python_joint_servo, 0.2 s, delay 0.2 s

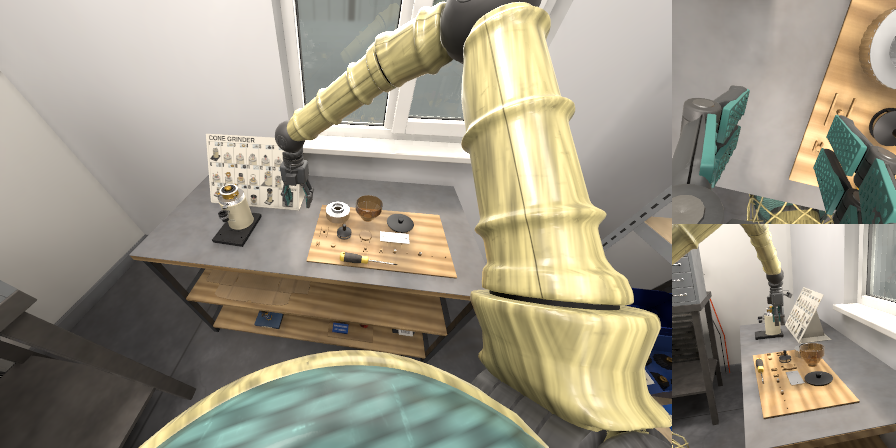R joints 129 15 36 95 -47 -53 71, 782 -56 160, 1 1 -100, -40 -91 -1, 65. Torso joints 615. Camera 129 -21 666, 69 -18 -70, -26 -97 0
arm.servo_j([2.245, 0.256, 0.625, 1.662, -0.814, -0.921, 1.232])
arm.gripper.move(0.065)
torso.move(0.615)

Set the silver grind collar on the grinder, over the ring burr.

arm.servo_j([2.224, 0.373, 0.568, 1.634, -0.860, -0.939, 1.104])
arm.gripper.move(0.077)
